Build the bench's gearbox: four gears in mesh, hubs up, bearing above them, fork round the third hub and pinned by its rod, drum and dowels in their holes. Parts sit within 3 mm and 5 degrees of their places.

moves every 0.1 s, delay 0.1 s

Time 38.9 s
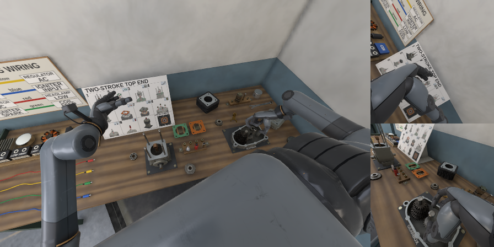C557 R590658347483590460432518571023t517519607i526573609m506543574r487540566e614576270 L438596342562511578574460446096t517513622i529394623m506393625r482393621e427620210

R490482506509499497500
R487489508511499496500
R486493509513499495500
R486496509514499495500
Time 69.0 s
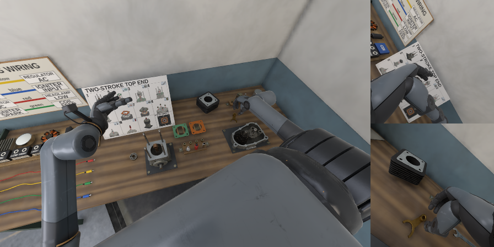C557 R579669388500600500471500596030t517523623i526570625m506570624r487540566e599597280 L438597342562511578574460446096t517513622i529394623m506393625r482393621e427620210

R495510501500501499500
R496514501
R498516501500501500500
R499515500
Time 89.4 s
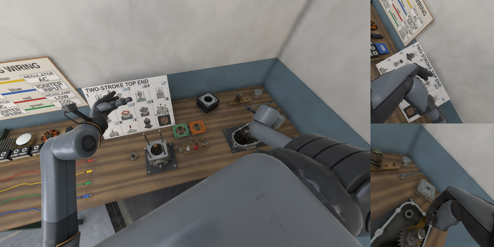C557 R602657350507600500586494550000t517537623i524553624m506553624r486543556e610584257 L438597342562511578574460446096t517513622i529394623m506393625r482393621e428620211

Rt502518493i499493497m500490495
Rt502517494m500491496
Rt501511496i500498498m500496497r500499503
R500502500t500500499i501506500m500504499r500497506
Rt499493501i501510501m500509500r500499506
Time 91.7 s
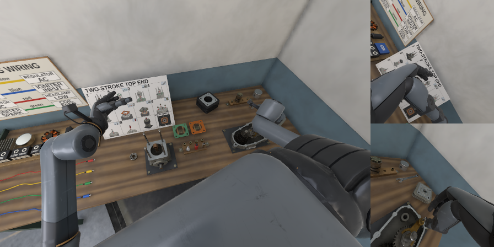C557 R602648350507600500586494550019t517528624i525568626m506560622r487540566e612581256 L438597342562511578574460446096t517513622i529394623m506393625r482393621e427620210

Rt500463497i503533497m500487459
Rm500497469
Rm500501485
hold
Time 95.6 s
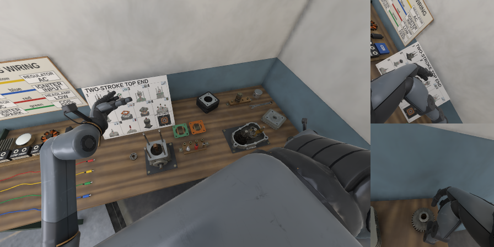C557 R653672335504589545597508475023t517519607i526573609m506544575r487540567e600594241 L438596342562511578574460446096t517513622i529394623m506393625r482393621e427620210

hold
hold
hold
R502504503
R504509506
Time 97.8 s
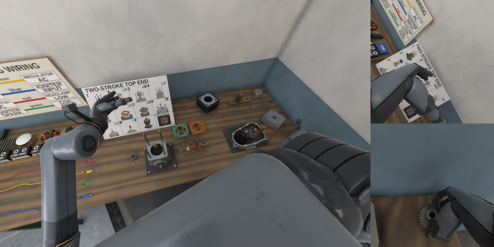C557 R654680341503589545597509476012t516526608i526565609m506544570r487540562e599598249 L438597342562511578574460446096t517513622i529394623m506393625r482393621e427620210

R499479500501491500500m500500497r500500497
R498478500500488500500m500500497
R496480500500487500500t505517493m500500497r500501498
R494482500500487501500e512479489
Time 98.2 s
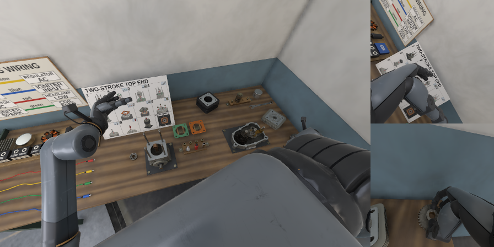C557 R654672341498589545599508488012t515526608i526565609m506544566r487540559e602592244 L438597342562511578574460446096t517513622i529394623m506393625r482393621e427620210

R493484500500487501500e511478490
R492484501500487500500t504517492m500501499r500501499e510479491
R492485501500487500500e509480492
R492486501500486500500e509480494
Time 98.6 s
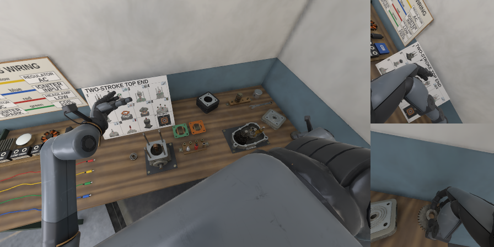C557 R651665341489589544599508508012t516526609i526565609m506544564r487542558e607584239 L438597342562511578574460446096t517513622i529394623m506393625r482393621e427620210

R491487501501486500500e508479494
R490488501501486500500
R490488501500486500500
R490489501500487501500
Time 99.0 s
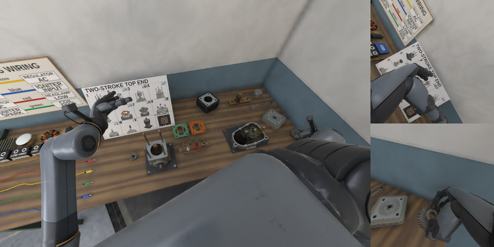C557 R646660341481589541596508528013t516526608i526565609m506545564r487542557e610575237 L438596342562511578574460446096t517513622i529394623m506393625r482393621e427620210

R490490501500487501500
R490491501500486500500
R489491501500486500500
R489491501500486500500e502491499
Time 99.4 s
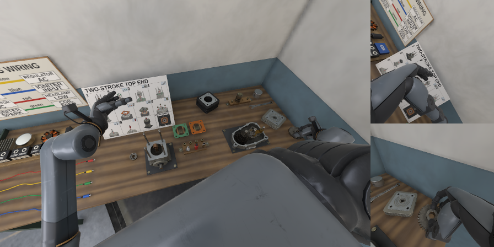C557 R642656342472589536588508548013t516526608i526565610m506545564r487542557e613566238 L438597342562511578574460446096t517513622i529394623m506393625r482393621e427620210

R489492501500487500500e498501495
R489492501500487500500e498502495
R489493501500486500500e499501497
R488493502500485500500e500501500
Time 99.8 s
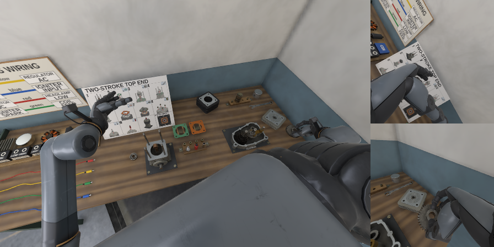C557 R637653342466589530576508564013t516526608i526565610m506545564r487542557e614564236 L438597342562511578574460446096t517513622i529394623m506393625r482393621e427620210

R488493502499486500500e501499502
R488493502499486500500e501497501
R488494501500486500500e502497503
R487494501500486501500e503495505
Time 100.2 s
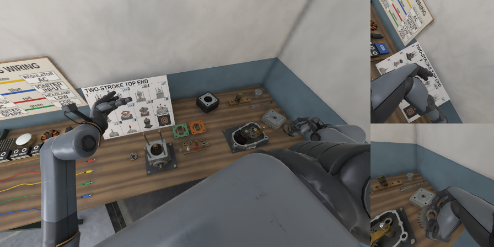C557 R632650343460589521561508579013t516526608i526565610m506545564r487542557e614564236 L438596342562511578574460446096t517513622i529394623m506393625r482393621e427620210

R487494502500486500500e501500503
R487494502500486500500e499507502
R487495502500486500500t506517492r500501499e497514502
R487494502500485500500e495518501
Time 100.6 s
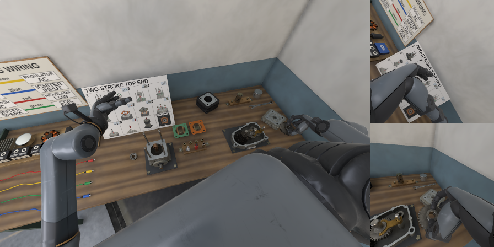C557 R626648343457589513544508590013t516526608i526565610m506545564r487542557e614565237 L438596342562511578574460446096t517513622i529394623m506393625r482393621e427620210

R487495502500486501500e494519501
R487495502500486501500e495518504
R487496502500486500500e495518505
R487496502500486500500e494518506
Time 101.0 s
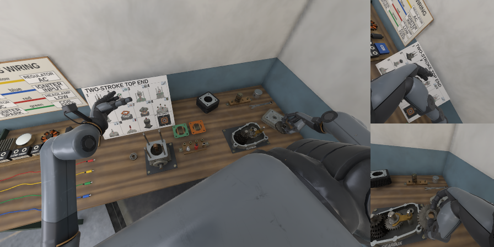C557 R620646344455589503523508597013t518526609i526565610m506545564r486543556e612573238 L438597342562511578574460446096t517513622i529394623m506393625r482393621e427620210

R487496502500486500500e494518507
R487496502500486500500e495515508
R486497501500487500500e499509509
R486497502500487500500
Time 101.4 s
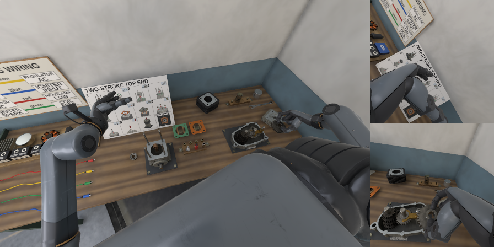C557 R615645344455589494503508600013t518526609i526565610m506545564r486543556e609580241 L438597342562511578574460446096t517513622i529394623m506393625r482393621e427620210

R485497502500486500500
R485497502500486500500
R485498502500486500500
R485498502500487500500
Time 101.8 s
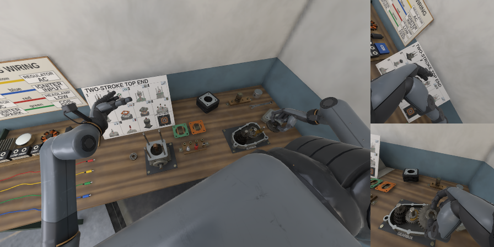C557 R608644345458589485482508598013t518526609i526565610m506545564r486543556e610581246 L438596342562511578574460446096t517513622i529394623m506393625r482393621e427620210

R484498502500487501500
R483499502500486501500
R483501502500486500500
R482501503500486500500
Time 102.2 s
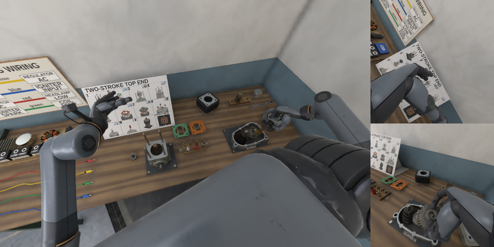C557 R602644345461589476462508592013t518526609i526565610m506545564r486543556e611582251 L438596342562511578574460446096t517513622i529394623m506393625r482393621e427620210

R482503502500487500500
R482504502500487500500
R484506502500488500500
R487508502500490500500
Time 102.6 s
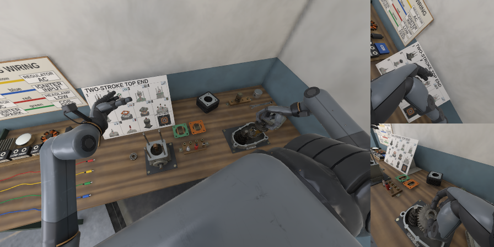C557 R594646346467589469444508582013t518526609i526565610m506545564r486543556e611583257 L438596342562511578574460446096t517513622i529394623m506393625r482393621e427620210

R492508501500493500500
R496506500500495500500
R498503500
R499502500500499500500
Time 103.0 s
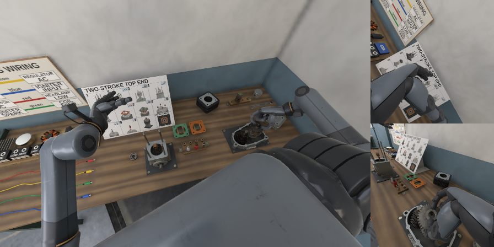C557 R590650347471589465434508575013t518526609i526565610m506545564r486543556e610584262 L438596342562511578574460446096t517513622i529394623m506393625r482393621e427620210

hold
R500499500
Rt503517491i499484491
hold
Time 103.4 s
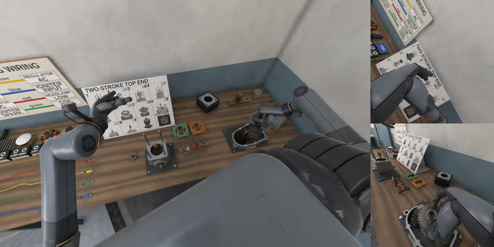C557 R590651347472589465434508574013t518526609i526565610m506545564r486543556e610585263 L438596342562511578574460446096t517513622i529394623m506393625r482393621e427620210

hold
R501500499500500498500
R501502499499501496500
R501505499499501496500
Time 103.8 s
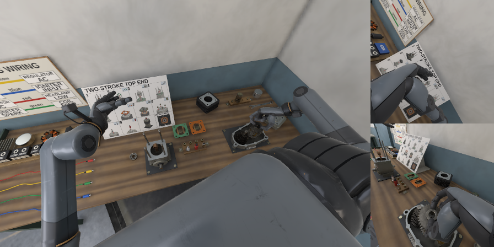C557 R590651346473589465434509574013t517526608i526565610m506545564r486543556e610585262 L438596342562511578574460446096t517513622i529394623m506393625r482393621e427620210

R500508499500500497500
R500511500e499500502
R500512500e499502504
R501512500e498504503
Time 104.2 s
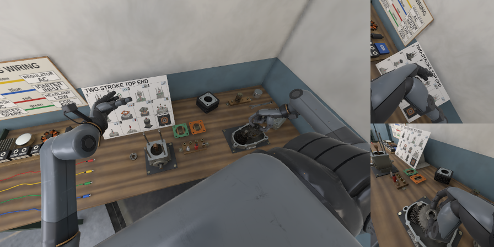C557 R590655346476590464435513575013t517526608i526565610m506545564r486543556e610585263 L438596342562511578574460446096t517513622i529394623m506393625r482393621e427620210

R501511500e497505502
R501507500e498503502
R501504500e499501502
hold
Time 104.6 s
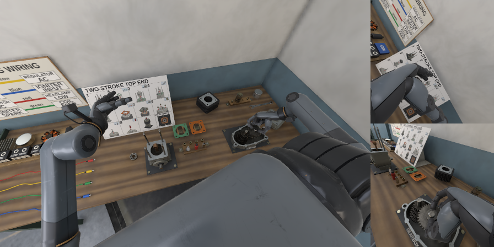C557 R591659346476590464435512575013t517526608i526565610m506545564r486543556e609586264 L438597342562511578574460446096t517513622i529394623m506393625r482393621e428620210

hold
hold
R501499500500502500500
R501500500500504500500
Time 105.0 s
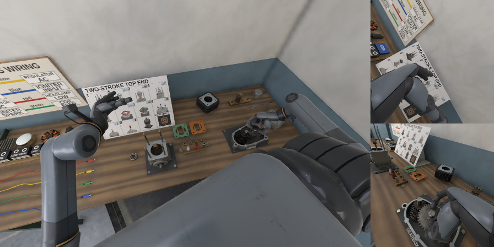C557 R591660346476590464435512575013t517526608i526565610m506545564r486543556e609587264 L438597342562511578574460446096t517513622i529394623m506393625r482393621e428620210

R501502500
R501504500
R501506500
R501507500
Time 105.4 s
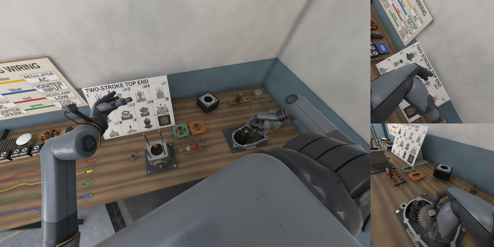C557 R591662346475590465437512577013t517526608i526565610m506545564r486543556e609587263 L438597342562511578574460446096t517513622i529394623m506393625r482393621e428620210

hold
R501501500
hold
hold
Rt501509497i499491496
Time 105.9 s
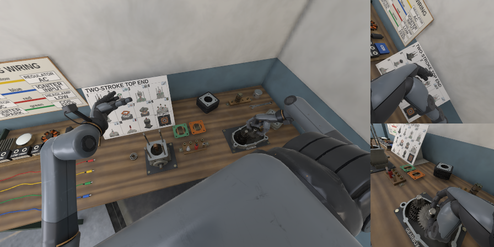C557 R591663346475590465437512577013t517526608i526565610m506545564r486543556e608588264 L438597342562511578574460446096t517513622i529394623m506393625r482393621e428620210

Rt500501500i500499500
R501499500t500499500i500501500
Rt500498500i500502500
Rt500497500i500503500
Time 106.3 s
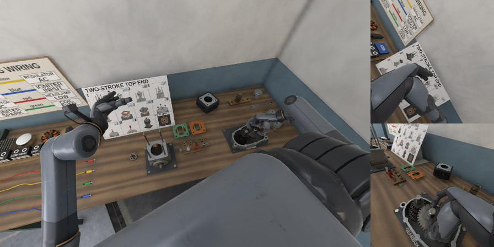C557 R591663347475590465437512577013t517526608i526566610m506545564r486543556e608588264 L438597342562511578574460446096t517513622i529394623m506393625r482393621e428620210

Rt500496500i500503500
Rt500496500i500505500m500499504r500498504
Ri500504499m500500506r500497506
Rt500499499m500500506r500498507
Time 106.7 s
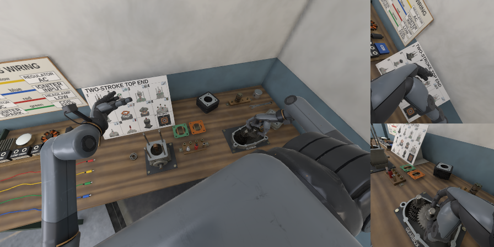C557 R591663346475590465437512577020t517521608i526571610m506544566r487542558e608588264 L438597342562511578574460446096t517513622i529394623m506393625r482393621e427620210

R500495500m500500506r500499506
R500488500m500499505r500500504
R499479500500501500500m500499504r500500503
R498473501500502499500
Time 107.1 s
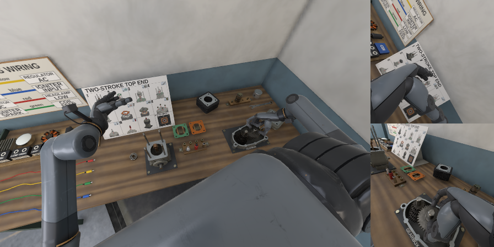C557 R591659346475590465438512577021t517521607i526572609m506544573r487540565e609587263 L438597342562511578574460446096t517513622i529394623m506393625r482393621e427620210

R493474503500505498500
R486479507500508498500i500499500
R480485511500510497500
R478490512500511496500
